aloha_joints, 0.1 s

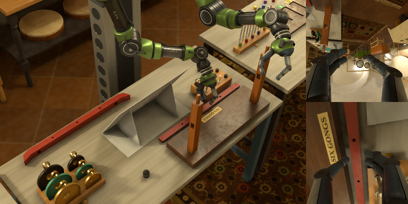R joints -51 10 69 -51 -62 -110, 459 80 51, 17 -15 -97, -98 4 -18, 36, tips 0 -27 145, 12 26 147, -12 26 147. L joints -1 35 85 31 -60 -148, 762 51 446, 22 -78 -58, 98 21 8, 46, tips 0 32 146, 12 -31 147, -12 -31 147. Torso joints 693. Base. Camera 1314 -1160 1587, -49 49 -72, 70 71 1
[-0.018, 0.609, 1.482, 0.550, -1.047, -2.588, 0.37, 0.000, 0.032, 0.146, 0.012, -0.031, 0.147, -0.012, -0.031, 0.147, -0.898, 0.172, 1.210, -0.897, -1.074, -1.914, 0.29, 0.000, -0.027, 0.145, 0.012, 0.026, 0.147, -0.012, 0.026, 0.147, 0.693, 0.000, 0.000, 0.000]

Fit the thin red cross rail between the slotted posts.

[-0.019, 0.611, 1.481, 0.550, -1.047, -2.588, 0.37, 0.000, 0.032, 0.146, 0.012, -0.031, 0.147, -0.012, -0.031, 0.147, -0.888, 0.192, 1.126, -0.927, -1.027, -1.860, 0.29, 0.000, -0.027, 0.146, 0.012, 0.026, 0.147, -0.012, 0.026, 0.147, 0.693, 0.000, 0.000, 0.000]
